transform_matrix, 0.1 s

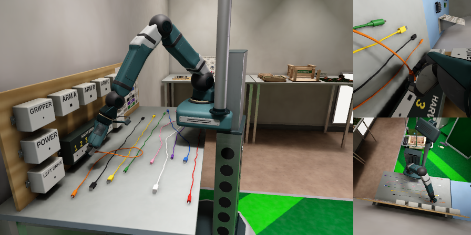R 405 457 58, 54 -12 -83, -16 96 -24, 0, tips 18 36 105, 18 57 108, 7 45 63. Base. Camera -210 1177 491, 31 -90 -31, -95 -32 -1
matrix: -0.826 -0.160 0.540 0.405 -0.265 0.956 -0.122 0.457 -0.497 -0.244 -0.833 0.058; gripper: 0.000; thumb: 0.018 0.036 0.105; index: 0.018 0.057 0.108; middle: 0.007 0.045 0.063
base: 0.000 0.000 0.000

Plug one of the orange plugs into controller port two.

matrix: -0.851 -0.155 0.503 0.411 -0.268 0.950 -0.162 0.459 -0.452 -0.272 -0.849 0.057; thumb: 0.020 0.052 0.096; index: 0.023 0.040 0.097; middle: 0.007 0.045 0.064
